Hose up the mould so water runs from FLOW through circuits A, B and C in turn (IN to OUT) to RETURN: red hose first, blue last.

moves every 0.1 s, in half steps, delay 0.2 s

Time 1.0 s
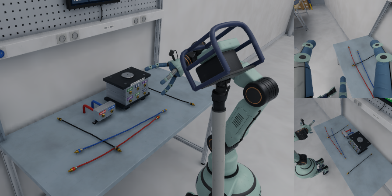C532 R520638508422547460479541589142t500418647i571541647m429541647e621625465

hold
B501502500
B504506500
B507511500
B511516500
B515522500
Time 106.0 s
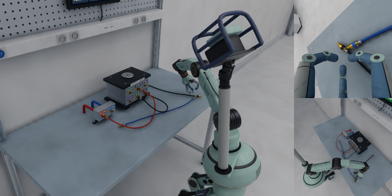C532 R607747690557581490420558515026t500479633i518511632m482510633e595668617

R489520497501498498500
R485534495499496496500m498501500
R489536495
R499534496500500500500
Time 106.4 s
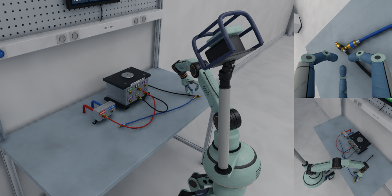C532 R606750689558581491421559515029t500477633i520511632m481511633e594669617

R507526496501502502500
R513518498501504504500
R518508497
R522504496
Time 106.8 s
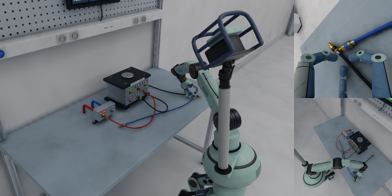C532 R606757688558581491421559515030t500477633i520512632m480512633e593671618

R522500496
R523500494t500502500i499499500m501499500
R525500495t500504499i496498498m504498498
R522502496t500505500i496498500m505498500
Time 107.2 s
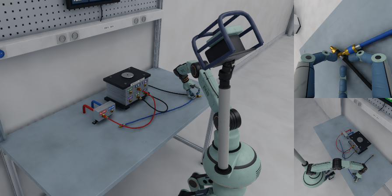C532 R611757688557581490420558516030t500477633i520512632m480512633e595670618

R511502499t500504500i496498500m504498500
R502504501t500500501i497498501m503498501
R500506500t500498500i501501500m504497500
Rt500498500m504497500
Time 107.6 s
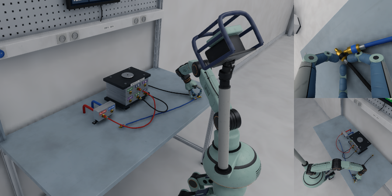C532 R614758687557581490420558516021t500481632i517510632m484509632e597668618

R500506500m504497500
Rm504498500
Rm505498500
Rm505498500
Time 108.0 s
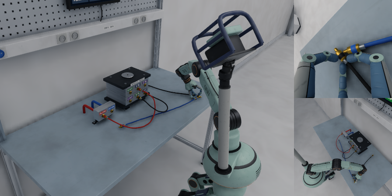C532 R614758687557581490420558516019t500479632i517509631m489506633e597668618

R500500500m505497500
R500492500t500501500i500501501m501499499
R500478500t500504499i497499499m503498497
R500464500t500505498i494497497m504498495
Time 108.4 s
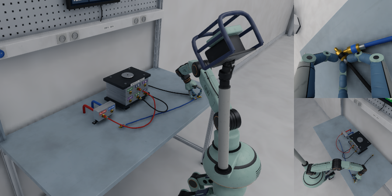C532 R614758687557581490420558515016t500479632i518510632m493504633e597668618

R500450500t500505498i493496497m505497496
R500448500t500504498i494497497m505497497
R500466500t500503502i499499503m500500504
Ri499500503m499501504
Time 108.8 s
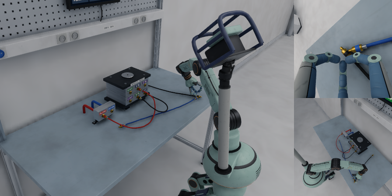C532 R614749687557581490420558516005t500484630i512507629m497501629e597665616

Rt500503502i498499503
Rt500505501i496498501
Rt500505500i496497500
R498502499500502500500t500493500i506503500m487507500
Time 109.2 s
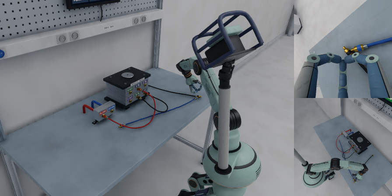C532 R614747687557581490420558516003t500488633i511506633m497502632e598663615

R495508496500512500500t500486501i511507499m483510500
R492512498500518500500t500488499
R490518499i507504500
R491520502t500498499
